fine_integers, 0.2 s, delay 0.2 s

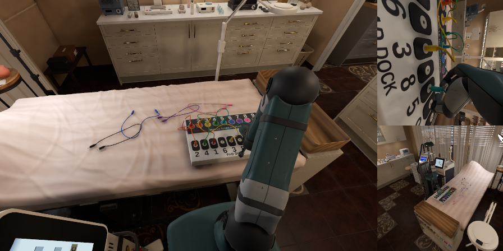R 485 -295 76, 12 -67 -73, 99 16 1, 9, tips 17 30 107, 18 64 108, 6 43 67. Base. Head -12 49. Camera 16 156 798, 64 -14 -75, -21 -98 0
48534,-29466,7556,16126,18960,-6269,915,1669,2954,10733,1756,6400,10798,645,4338,6705,0,0,0,-2141,8543

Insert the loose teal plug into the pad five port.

48440,-29611,8379,19329,19189,-5132,889,1772,2961,10644,1729,6486,10796,645,4350,7434,-2,0,-4,-2141,8536
